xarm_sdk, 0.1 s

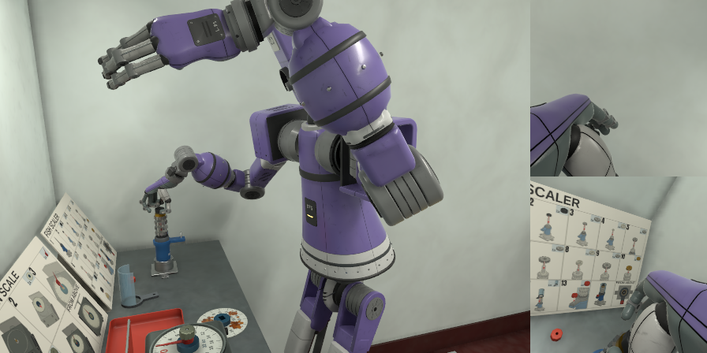R 366 -448 215, 10 9 -99, 66 -75 0, 22, tips 18 21 106, 17 73 107, 6 43 74, -10 41 66. L 510 246 676, 32 -86 -40, -93 -36 3, 96, tips 15 12 123, 21 -106 124, 4 -106 125, -13 -107 122. Base. Camera 638 832 648, -46 -85 -24, -88 48 -1
right.set_servo_cartesian([365.5, -448.2, 215.2, 179.9, -7.8, 41.4])
right.set_gripper_position(198)
right.move_thumb(17.8, 20.8, 106.3)
right.move_index(16.6, 73.0, 107.5)
right.move_middle(6.4, 43.4, 74.1)
right.move_ring(-9.8, 40.5, 66.0)
left.set_servo_cartesian([509.8, 245.8, 675.7, 175.2, -66.3, -64.3])
left.set_gripper_position(850)
left.move_thumb(15.1, 12.0, 123.1)
left.move_index(21.1, -105.7, 124.2)
left.move_middle(4.0, -106.2, 125.3)
left.move_ring(-12.6, -106.9, 121.5)
base.move(0.0, 0.0, 0.0)

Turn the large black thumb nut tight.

right.set_servo_cartesian([346.6, -447.3, 215.2, 179.9, -7.9, 41.3])
right.set_gripper_position(194)
right.move_thumb(16.9, 20.8, 106.3)
right.move_index(16.6, 73.2, 107.5)
right.move_middle(6.5, 43.4, 74.2)
right.move_ring(-9.8, 40.5, 66.1)
left.set_servo_cartesian([507.3, 246.2, 676.5, 175.4, -66.4, -64.5])
